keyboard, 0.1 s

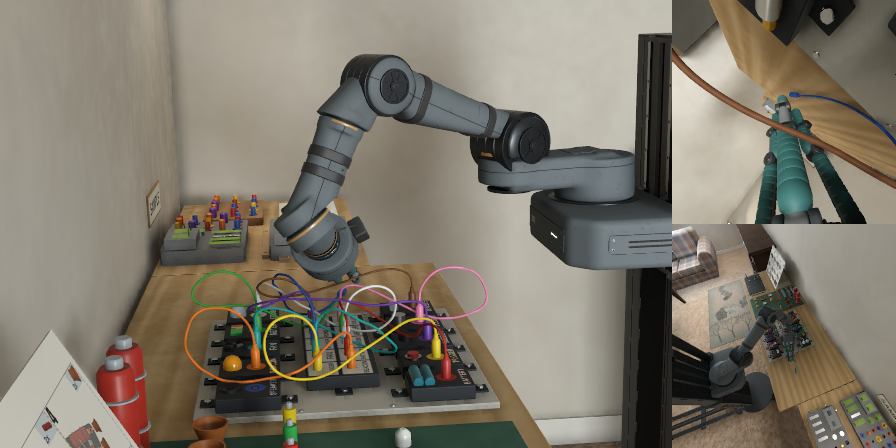R 2 450 1666, 20 49 85, -11 87 -48, 23. Camera 515, -1 21 98, 100 3 0

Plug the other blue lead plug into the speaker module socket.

> a1 f1 w4
